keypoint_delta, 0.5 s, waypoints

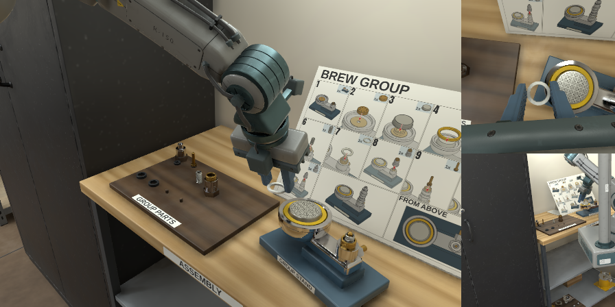R 81 336 555, 22 90 36, 84 1 -53, 32. Camera 468, 0 45 89, 100 0 0

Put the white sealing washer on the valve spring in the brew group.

R567495425549498485518497465
